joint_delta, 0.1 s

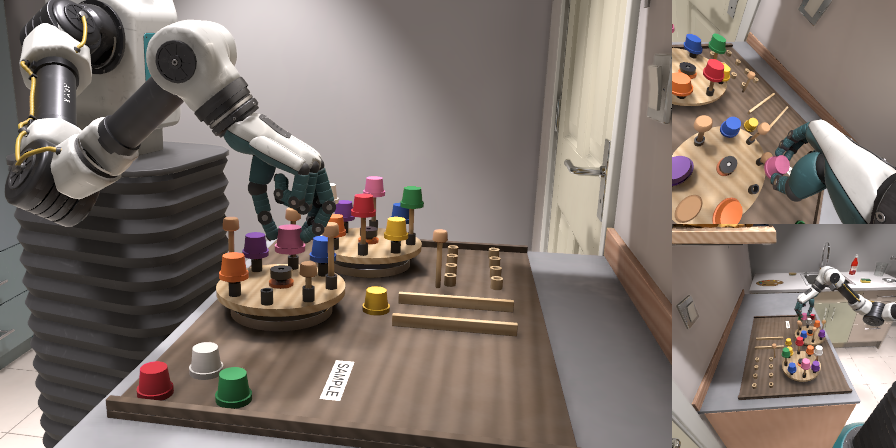R joints 36 41 98 53 -93 -12, 538 -405 139, 1 -1 -100, 93 36 1, 24, tips 15 27 124, 24 64 126, 7 66 125, -10 42 58, -22 41 53. Torso joints 365. Base. Camera 866 -1086 350, -36 90 -26, 93 37 0

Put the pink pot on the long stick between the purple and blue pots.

R495491574542447510486t501506499i499496499m500498499r500499501l500500500 B500500500
